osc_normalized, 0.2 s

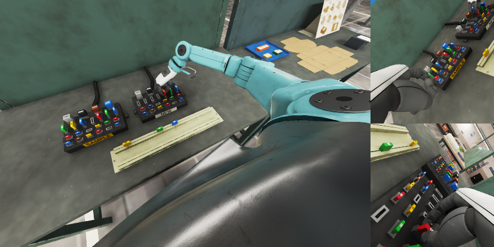R 573 -254 67, 20 3 -98, 17 98 6, 4, tips 14 38 124, 24 57 125, 5 57 125. L 365 303 237, 0 0 -100, -91 42 0, 0, tips 33 -78 95, 29 -110 121, 6 -40 64. Base. Camera 111 -42 527, 43 -33 -84, -61 -80 0

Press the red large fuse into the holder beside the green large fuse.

[0.003, 0.000, 0.049, 0.000, 0.000, 0.000, 0.88, -0.001, -0.040, 0.007, 0.002, 0.027, 0.003, -0.003, 0.026, 0.004, 0.000, 0.000, 0.000, 0.000, 0.000, 0.000, 1.00, 0.000, 0.000, 0.000, 0.000, 0.000, 0.000, 0.000, 0.000, 0.000, 0.000, 0.000, 0.000]
